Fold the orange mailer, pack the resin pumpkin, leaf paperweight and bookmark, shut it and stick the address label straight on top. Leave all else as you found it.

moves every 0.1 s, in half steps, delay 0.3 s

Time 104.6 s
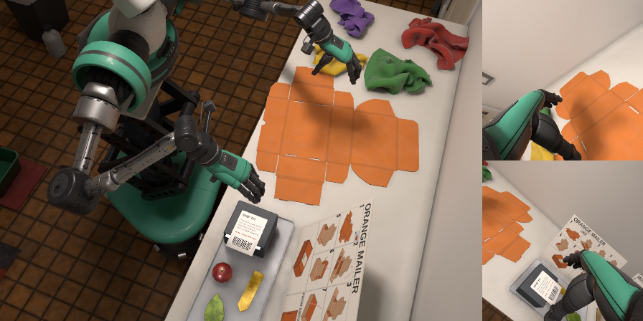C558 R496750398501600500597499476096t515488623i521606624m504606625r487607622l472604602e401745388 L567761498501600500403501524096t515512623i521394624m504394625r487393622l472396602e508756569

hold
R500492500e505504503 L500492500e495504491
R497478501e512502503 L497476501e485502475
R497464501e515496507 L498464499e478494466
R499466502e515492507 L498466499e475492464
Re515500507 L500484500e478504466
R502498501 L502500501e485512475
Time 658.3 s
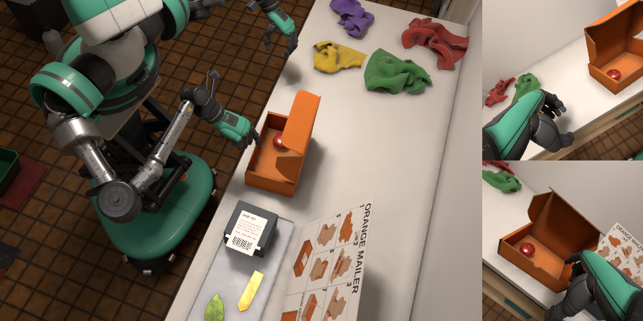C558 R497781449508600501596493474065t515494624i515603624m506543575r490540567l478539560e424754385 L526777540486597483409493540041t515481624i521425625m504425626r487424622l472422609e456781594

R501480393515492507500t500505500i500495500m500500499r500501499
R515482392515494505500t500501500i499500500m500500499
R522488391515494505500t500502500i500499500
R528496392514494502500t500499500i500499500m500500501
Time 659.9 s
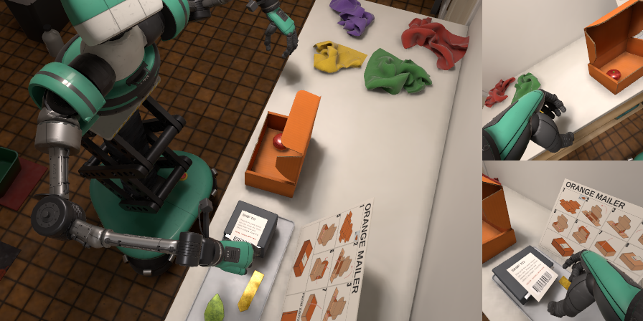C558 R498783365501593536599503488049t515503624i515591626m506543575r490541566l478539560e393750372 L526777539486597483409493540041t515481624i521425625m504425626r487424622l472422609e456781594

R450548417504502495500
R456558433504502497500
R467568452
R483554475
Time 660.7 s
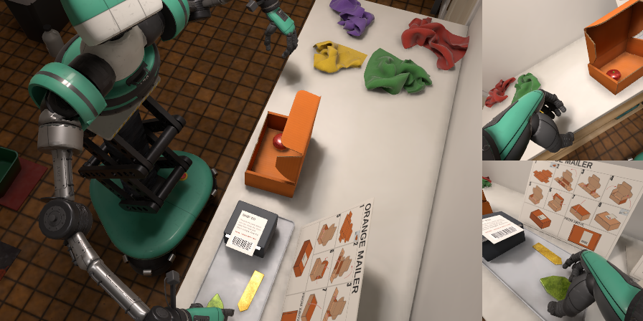C558 R482805336506591542599500486049t515503624i515591626m506543575r490541566l478539560e396756374 L526777539486597483409494540041t515481624i521425625m504425626r487424622l472422609e456781594

hold
hold
hold
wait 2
R501502498
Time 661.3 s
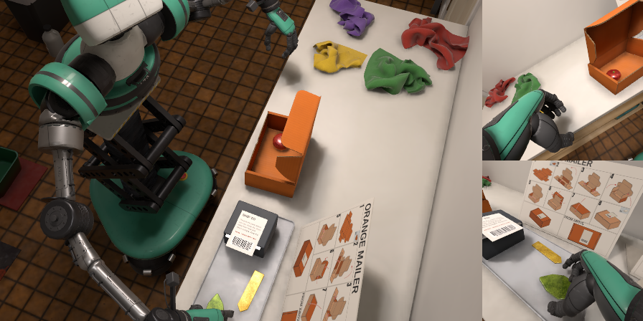C558 R482805336506591542599499486049t515503624i515591626m506543575r490541566l478539560e396756374 L526777539486597483409494540041t515481624i521425625m504425626r487424622l472422609e456781594

R501508498
R501510498
R501512498
R502510496
R501512498
R500510500
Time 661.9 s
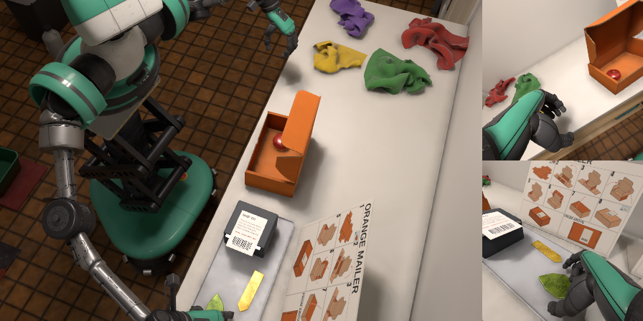C558 R482807335506591542599500486049t515503624i515591626m506543575r490541566l478539560e397757375 L526777539486597483409494540041t515481624i521425625m504425626r487424622l472422609e456781594

R500512500
R500512500
R500512500
R500500500
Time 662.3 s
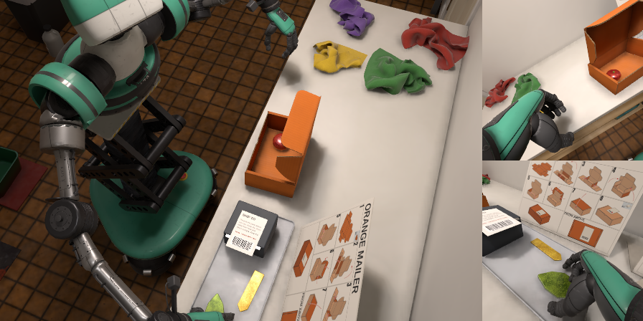C558 R483809335506591542599500486049t515503624i515591626m506543575r490541566l478539560e398757375 L526777539486597483409494540041t515481624i521425625m504425626r487424622l472422609e456781594

hold
hold
hold
hold
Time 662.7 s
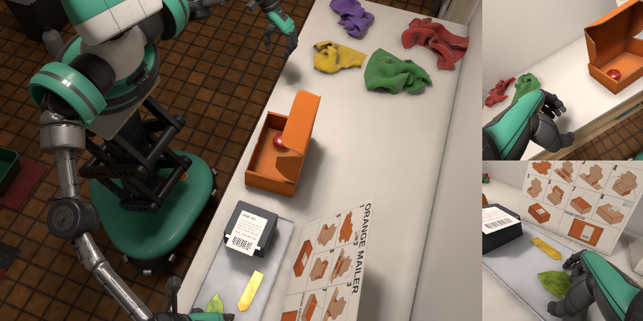C558 R483810335506591542599500486049t515503624i515591626m506543575r490541566l478539560e399758376 L526777540486597483409494540041t515481624i521425625m504425626r487424622l472422609e456781594

hold
Rt499501500
Rt500505500i500496500
hold
Rt500506500i500496500
Rt499505500i499496500
Rt499505500i499495500
Rt499505500
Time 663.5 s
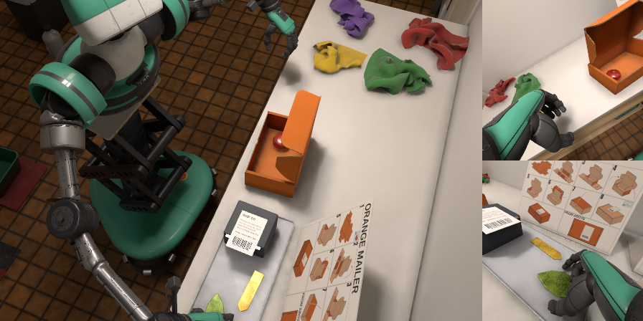C558 R483810335506591542599500486044t516507624i515587626m506543575r490541566l478539560e399758376 L526777539486597483409494540041t515481624i521425625m504425626r487424622l472422609e456781594

R500500500i500495500
Rt500504500
Ri501495500
Rt500504500i500495500
Ri500495500
Rt500504500i500495500
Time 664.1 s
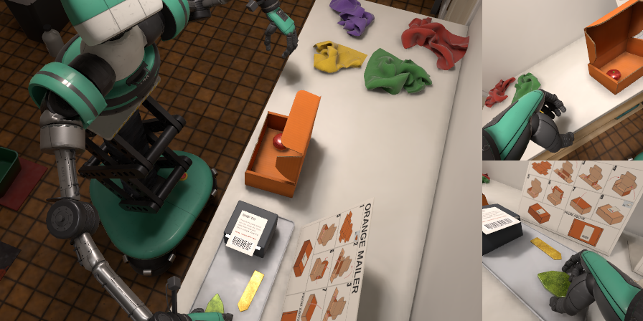C558 R483810335506591542599499486036t515512624i515582626m506543575r490541566l478539560e399758376 L526777539486597483409494540041t515481624i521425625m504425626r487424622l472422609e456781594

Rt500501500i500498500
Rt500508499i501492499m500500498r500500499l501500499
Rt500514498i501486498m500500497r500500497l501500497
Rt501517498i502483497m500500497
Rm500500497r500500497l501500497
Rt501518497i502482497m500500497r500500497l501500497
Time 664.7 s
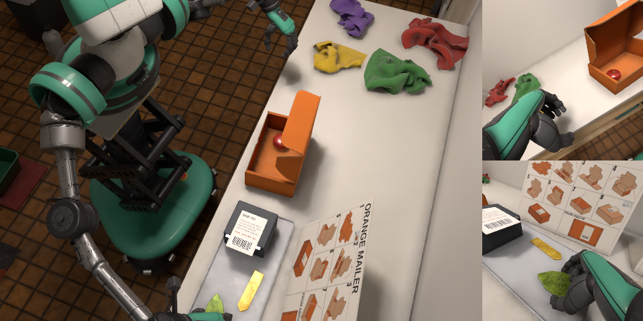C558 R483810335506591542599499486031t515515624i515578625m506544574r490541565l479539559e399758376 L526777539486597483409494540041t515481624i521425625m504425626r487424622l472422609e456781594

Rm500500497
Rm500500497r500500497l500500498
Rm500500497l500500498
R500496500m500500497r500501497l500501498
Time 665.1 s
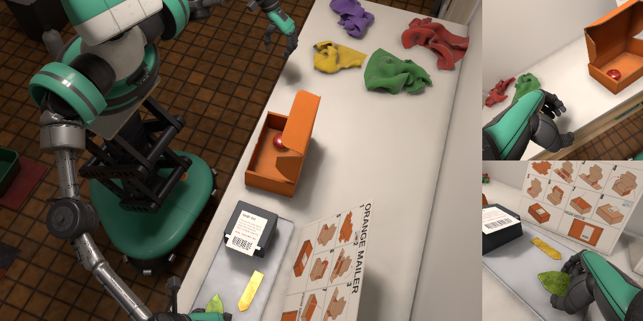C558 R483810335506591542599500486030t516516624i516577625m506544570r490540561l479539555e399758376 L526777539486597483409494540041t515481624i521425625m504425626r487424622l472422609e456781594

R500488500
R500468500m500500497r500501498l500501499
R500446500
R506432511
R513430528497500501500m500501499r500501499l500501499
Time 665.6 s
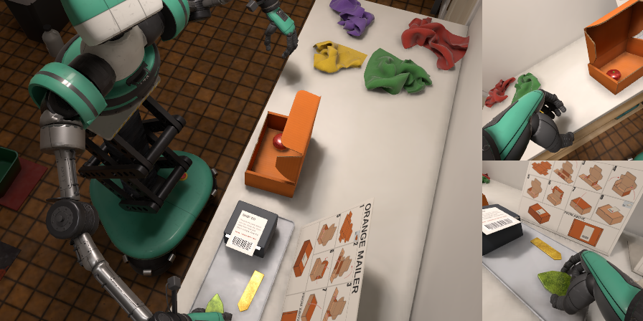C558 R483809335506591542599500486030t515516624i516577625m506544566r490541558l479540553e398758375 L526777539486597483409493540041t515481624i521425625m504425626r487424622l472422609e456781594

R525434551496498503500
R533436571496496503500
R536440583496496503500r499501499
R536442589495496502500e487482494
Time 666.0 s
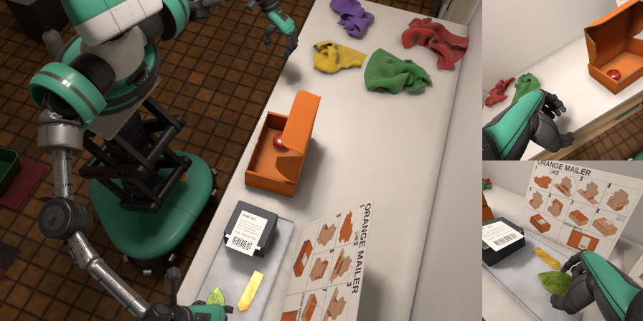C558 R484797337506591541599500486030t515516624i516577625m506544563r490541557l478541552e394754374 L526777539486597483409494540041t515481624i521425625m504425626r487424622l472422609e456781594

R529444593495496502500
R522448599495498502500
R514454602495498502500
R509458604495498502500
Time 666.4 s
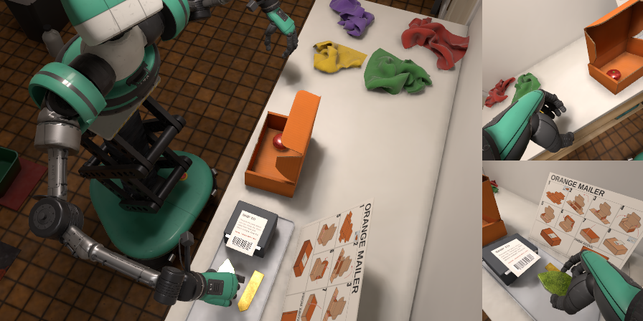C558 R491785353503593538599501488030t515516624i516577625m506545563r490542556l478541551e391751373 L526777539486597483409493540041t515481624i521425625m504425626r487424622l472422609e456781594

R502464605495500502500
R496472608495500502500
R492480611493502501500
R488486611494502499500
